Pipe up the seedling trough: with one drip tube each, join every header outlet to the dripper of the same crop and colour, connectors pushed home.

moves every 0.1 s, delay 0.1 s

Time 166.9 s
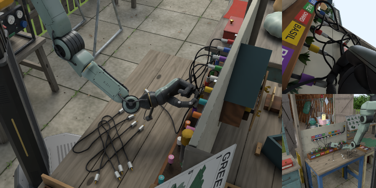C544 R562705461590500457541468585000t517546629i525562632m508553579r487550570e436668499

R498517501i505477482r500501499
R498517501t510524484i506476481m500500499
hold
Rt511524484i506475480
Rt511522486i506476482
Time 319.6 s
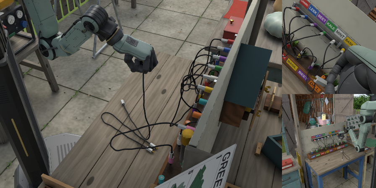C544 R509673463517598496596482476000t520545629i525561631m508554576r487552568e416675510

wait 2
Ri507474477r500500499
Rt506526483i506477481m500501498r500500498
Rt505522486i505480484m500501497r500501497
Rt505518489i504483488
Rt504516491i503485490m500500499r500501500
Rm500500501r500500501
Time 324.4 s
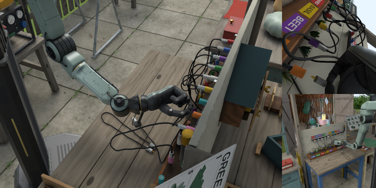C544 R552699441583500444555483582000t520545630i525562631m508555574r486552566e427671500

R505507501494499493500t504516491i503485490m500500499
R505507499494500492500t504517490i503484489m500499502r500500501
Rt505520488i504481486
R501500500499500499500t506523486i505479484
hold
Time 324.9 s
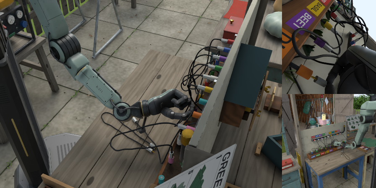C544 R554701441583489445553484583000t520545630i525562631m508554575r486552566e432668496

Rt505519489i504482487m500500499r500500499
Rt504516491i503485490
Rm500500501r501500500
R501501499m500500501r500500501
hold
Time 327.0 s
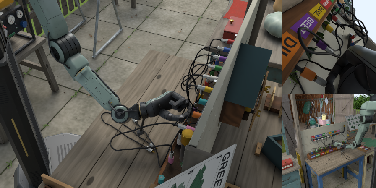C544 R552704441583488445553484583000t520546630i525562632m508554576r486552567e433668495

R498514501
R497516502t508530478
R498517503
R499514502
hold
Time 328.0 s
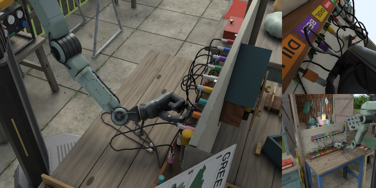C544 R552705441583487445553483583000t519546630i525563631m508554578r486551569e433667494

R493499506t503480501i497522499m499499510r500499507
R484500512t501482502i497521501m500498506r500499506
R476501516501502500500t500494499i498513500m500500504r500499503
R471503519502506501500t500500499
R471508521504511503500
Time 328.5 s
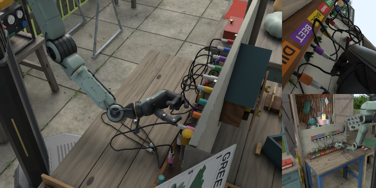C544 R544706446581489443555482582025t522527629i522590630m508552589r486549579e421673505

R472511522507515505500i500499500
R473511521509517506500i500497500
R476508520511516507500i500496501
R479505519512515508500i500496501
R483503515512511508500i500496500
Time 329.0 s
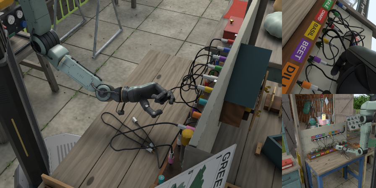C544 R529711456562509422578479560023t523528629i522588630m508553590r486548580e399677524

R488502512512508507500i500497500
R491500508511507506500i500498500
R492501507510506506500
R494500505508505505500
R495499504507503504500
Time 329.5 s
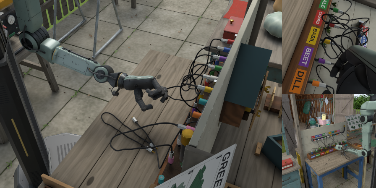C544 R522713462547533418588479542021t523528629i522584631m508553590r486548580e391676527

R497499503507501503500
R498500503506500503500
R497500502506501504500
R497499502506502504500
R497499503506502503500
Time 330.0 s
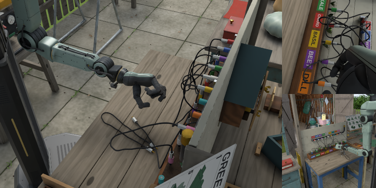C544 R520714464542546422591480537021t523528629i522584631m508553590r486548580e390676527

R497500503506502503500
R493500502509502506500
R486499501516503510500
R482500502520503512500
R481503501522501513500
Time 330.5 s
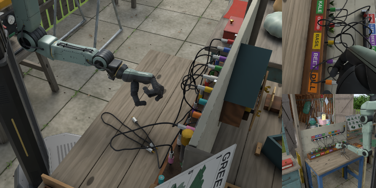C544 R515714465531566432595485529021t523528629i522584631m508553590r486548580e390676527

R480506498523499514500
R482509496524497515500
R484514495525495515500
R486517493526493515500
R488519492527492515500
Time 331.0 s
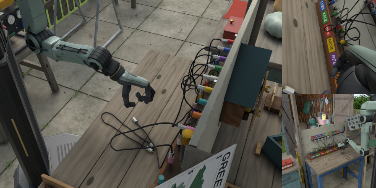C544 R504721466512595470595498531021t523528629i522584631m508553590r486548580e404677520

R490518491526491513500
R493516492524491511500
R495514494522492510500
R496513495518494508500
R496513496514495506500
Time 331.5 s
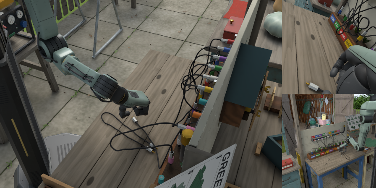C544 R499730465493599515588499547021t523528629i522584631m508553590r486548580e422672499

R497516499509497504500
R499517500504499502500
R499512500
hold
hold
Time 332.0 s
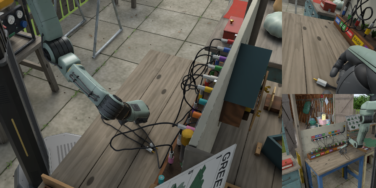C544 R497737465487596527587498550021t523528629i522584631m508553590r486548580e425670494

hold
R504506502t500503500i501496500
R508511504500499500500t500504500i501495500
R509513504500498500500i501495500
R508512503t499503500i500495500
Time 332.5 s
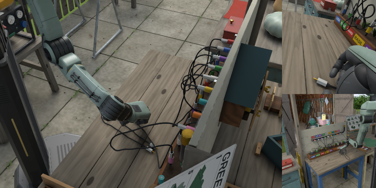C544 R499740466487596526586498551016t523531629i523580631m508553590r486548580e428669493

R506511503500499500500i500495500
R504510502t500502500i501495500
R502509501t500503500i501495500
R501509500t500503500i500495500
R500506500t500504500i500495500
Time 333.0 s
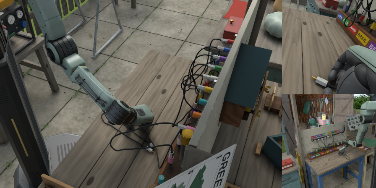C544 R502746467486596526585498552009t522535629i524573631m508553590r486548580e431667491

Rt500504500i500495500
Ri501495500
Rt500503500i501495500
Rt500504500i501495499
Ri500495499
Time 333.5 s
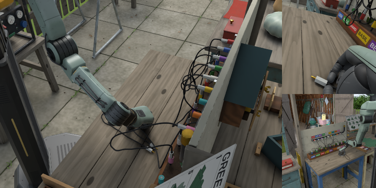C544 R502747466486596526585498552000t523540628i525566631m508553590r486548580e431667491

Rt499504500i500495499
Rt501510495i502490494m500500498r500500498
Rt502521489i504481487m500499496r500500496
Rt504529482i506474479
R500498501t503526485i505477483m500500496r500500496
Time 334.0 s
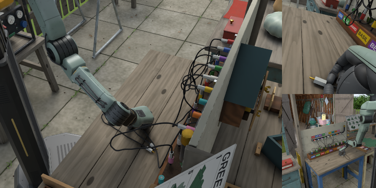C544 R502747466486596526585498552000t523543628i526561630m508552587r486549577e430667491

R500494501t504528482i506475480m500500496r500500497
R500489500t504525485i505477483m500500496r500500497
R500486500t503522488i504480486m500500496r500501497
R500491500t502518491i503483489m500500496r500501497
Rt502515492i503486491m500500496r500501497
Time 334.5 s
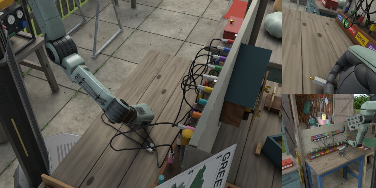C544 R502743467486596526586498552000t522544629i526561631m508552581r486549572e429668492

Rm500500496r500501497
hold
Rt502515492m500501498r500501498
R499497500
R499491500500501500500
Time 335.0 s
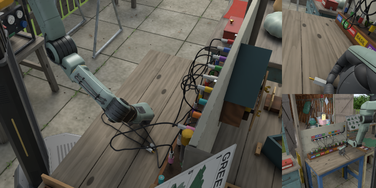C544 R502742467486596526585498552000t522543629i525561631m508553576r486551568e429668492

R499486499500502501500
R498484499500503502500
R496485499500505504500
R493486498500509506500t502516492i503485490m500501500r500501500
R491485496500512507500t503519489i504482487
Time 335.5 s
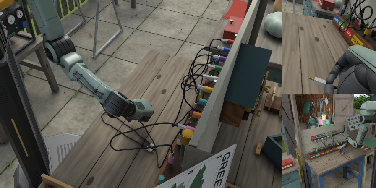C544 R500735466484595527589502546000t522543629i525561631m508553576r486551568e426670495

R490486495500514508500t503522487i504480485
R491486494499515508500t504525485i505478483
R491486494499516508500t504527483i505476480
R492485492499517508500t505530480i506474477
R494483489498518508500
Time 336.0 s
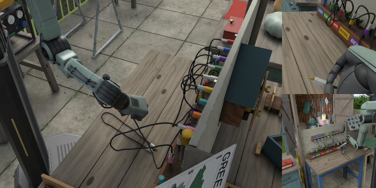C544 R495726463479593531597516518000t522544629i526561631m508554576r486552567e421672499

R496481487498518508500i506474478
R498480486497518507500
R500480485497518507500
R502480485497518506500
R504480485496518505500
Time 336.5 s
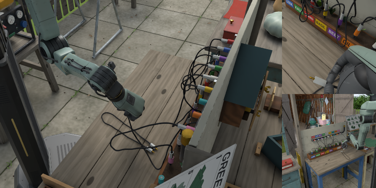C544 R493716455478591535594530482000t522544629i525561631m508554576r486552567e421672500

R507481485495518505500
R509482486495518505500
R510484486496518505500
R512485486496518504500
R514485487495519503500
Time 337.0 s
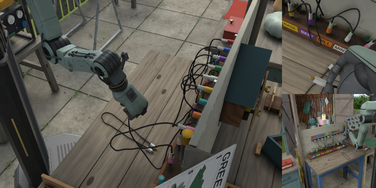C544 R498706447482592535578535448000t522544629i525561631m508554576r486552567e426670497

R514485488495519502500
R514485488495518501500
R514486488494519501500
R515485488494519501500
R515485488495518501500
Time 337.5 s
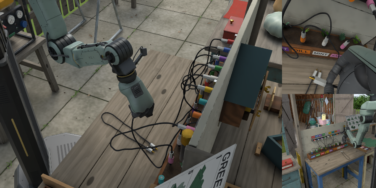C544 R507698440491595531552531421000t522544629i525561631m508554576r486552567e433668495

R514486488495519500500
R514486489495519499500
R515486490495518499500
R515487490495519499500
R514488490495519499500
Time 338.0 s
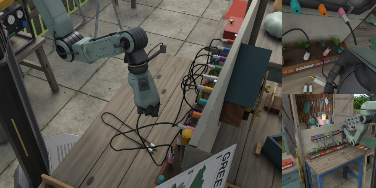C544 R515690433502597523520523405000t522545629i525561631m508554576r486552567e441664493

R514489491495518499500
R514488491495519498500
R513489491494519498500
R512490491494518497500
R511491490494517496500
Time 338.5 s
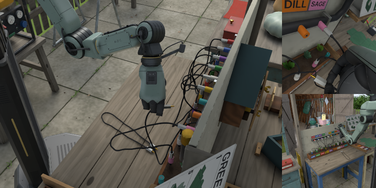C544 R523684427512599511485513402000t521545629i525561631m508554576r486552567e451659492

R510492489494517497500
R510492489494516497500
R509492490494514497500
R509493491495512497500
R509495492496509498500
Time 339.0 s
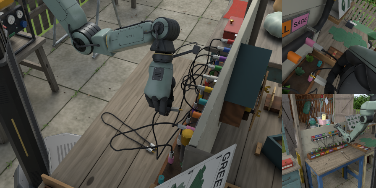C544 R529679421520598495456504410000t521545629i525561631m508554576r486552567e458653491

R510497493497505498500t505525484i506476482m500501499r500501499
R510498494498503499500t504522487i505480485m500501497r500501497
R509498495499502500500t503518490i504483488
Rt503515492i503485490m500500499r500500499
R501499500500500499500m500500501r500500501
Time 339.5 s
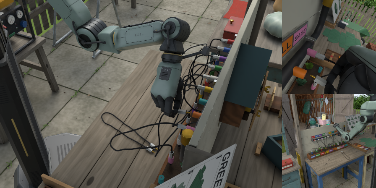C544 R534678417521597490449502414000t521544629i525561631m508555573r486552565e462649490

hold
R499500500
Rt503516491m500499501r500499501
hold
R501500499501500503500
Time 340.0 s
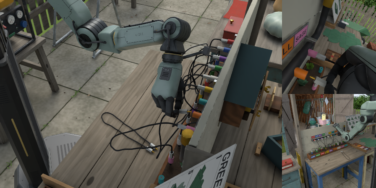C544 R534678417522597490449502414000t521544630i526561631m508554575r486552567e462650490

R501499498503499506500
R501499498504498507500
R500500498503498507500
R500500498502499505500
hold
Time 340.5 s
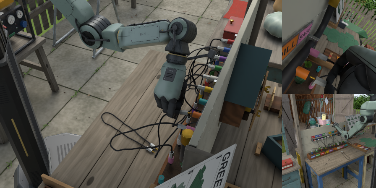C544 R534678416511599495451501413000t521544630i526561631m508554575r486551567e466644487

hold
hold
hold
hold
hold
R501500501
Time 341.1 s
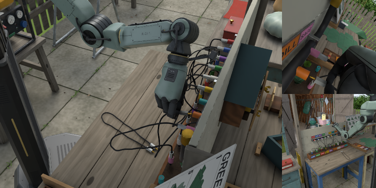C544 R534678416511599496451501413000t521544630i526561631m508554575r486551567e467644487

R502500500
R503500499
R504499498
R504499499
R504497500
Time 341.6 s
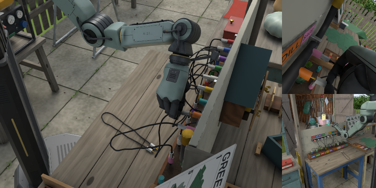C544 R536678415510599496451501413000t521544630i526561631m508554575r486551567e468643486

R504496501t503517490i503484488m500500501
R505495501t504520488i504481486
R506495501t504523486i504479484
R507496499t505526484i505477482
R507497498t506528481i506475478
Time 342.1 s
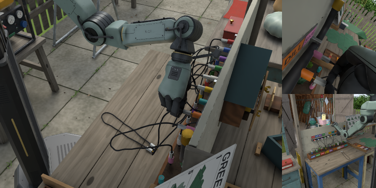C544 R537676416510599496451501413000t521544630i525562631m508554576r486551567e469641486

R508497497t507530479i507472476
R510497496
R512497496t507530479
R512498495
R509499496
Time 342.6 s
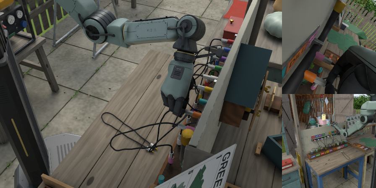C544 R539675416510599496451501413000t520545630i525562632m508554576r486551567e471639485

hold
hold
hold
hold
hold
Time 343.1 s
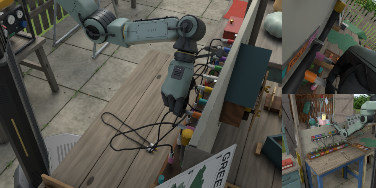C544 R539675416510599496451501413000t520545630i525562632m508554576r486551567e471639485

hold
hold
hold
R505500498t507529479i507473476
R502500500500500500500t505519489i504485486m500500502r500499503
